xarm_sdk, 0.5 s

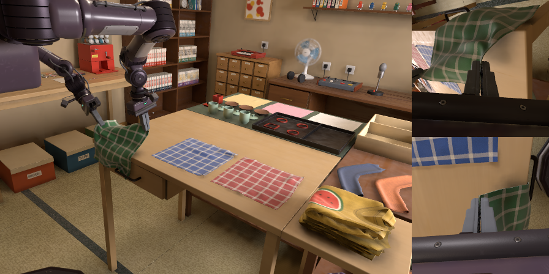R 529 -60 886, 17 -5 -98, -99 -1 -17, 2. L 483 168 850, 8 -69 -72, 35 70 -62, 2. Base. Camera -244 -889 1332, 76 52 -39, 59 -81 6
right.set_servo_cartesian([528.6, -60.1, 885.6, -170.3, -3.0, -89.7])
right.set_gripper_position(15)
left.set_servo_cartesian([482.8, 167.6, 849.9, -139.3, 17.3, 167.5])
left.set_gripper_position(16)
base.move(0.0, 0.0, 0.0)

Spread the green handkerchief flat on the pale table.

right.set_servo_cartesian([562.9, -60.3, 859.8, -171.5, -2.8, -89.7])
right.set_gripper_position(2)
left.set_servo_cartesian([507.9, 168.2, 834.9, -136.5, 1.6, 179.5])
left.set_gripper_position(0)
base.move(0.1, -0.1, 0.0)
